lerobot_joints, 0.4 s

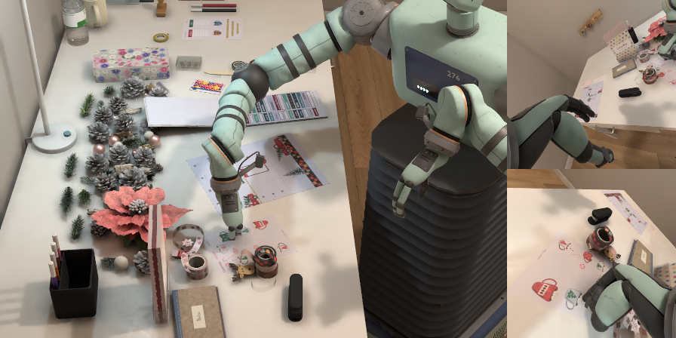R joints 62 43 -39 82 95 -95 18, 584 -178 12, -24 -20 -95, 61 73 -31, 0, tips 18 37 67, 14 42 105, 5 37 63. L joints 77 64 -33 135 116 -136 126, 462 168 241, 0 0 -100, -100 0 0, 57, tips 12 -4 104, 18 -74 105, 3 -74 105. Torso joints 152. Camera 1504 784 1300, -55 -54 -64, -70 71 0
{"right_j1.pos": 62.2, "right_j2.pos": 43.2, "right_j3.pos": -39.3, "right_j4.pos": 81.5, "right_j5.pos": 95.4, "right_j6.pos": -94.7, "right_j7.pos": 18.3, "right_grip.pos": 0, "right_thumb_x.pos": 17.7, "right_thumb_y.pos": 37.0, "right_thumb_z.pos": 67.4, "right_index_x.pos": 14.4, "right_index_y.pos": 41.6, "right_index_z.pos": 104.8, "right_middle_x.pos": 5.2, "right_middle_y.pos": 36.8, "right_middle_z.pos": 62.6, "left_j1.pos": 76.9, "left_j2.pos": 63.5, "left_j3.pos": -32.8, "left_j4.pos": 135.1, "left_j5.pos": 116.1, "left_j6.pos": -135.7, "left_j7.pos": 126.1, "left_grip.pos": 71, "left_thumb_x.pos": 12.4, "left_thumb_y.pos": -4.0, "left_thumb_z.pos": 104.2, "left_index_x.pos": 17.9, "left_index_y.pos": -73.9, "left_index_z.pos": 105.2, "left_middle_x.pos": 3.5, "left_middle_y.pos": -73.9, "left_middle_z.pos": 105.1, "t1.pos": 151.9}

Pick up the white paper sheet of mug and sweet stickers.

{"right_j1.pos": 59.2, "right_j2.pos": 45.4, "right_j3.pos": -40.7, "right_j4.pos": 91.4, "right_j5.pos": 94.4, "right_j6.pos": -95.0, "right_j7.pos": 25.5, "right_grip.pos": 0, "right_thumb_x.pos": 17.8, "right_thumb_y.pos": 37.4, "right_thumb_z.pos": 67.6, "right_index_x.pos": 13.6, "right_index_y.pos": 44.7, "right_index_z.pos": 105.6, "right_middle_x.pos": 5.2, "right_middle_y.pos": 36.6, "right_middle_z.pos": 62.8, "left_j1.pos": 76.9, "left_j2.pos": 63.6, "left_j3.pos": -32.9, "left_j4.pos": 135.1, "left_j5.pos": 116.2, "left_j6.pos": -135.7, "left_j7.pos": 126.2, "left_grip.pos": 71, "left_thumb_x.pos": 12.6, "left_thumb_y.pos": -4.0, "left_thumb_z.pos": 104.0, "left_index_x.pos": 17.5, "left_index_y.pos": -73.1, "left_index_z.pos": 105.1, "left_middle_x.pos": 3.5, "left_middle_y.pos": -74.3, "left_middle_z.pos": 104.9, "t1.pos": 151.7}
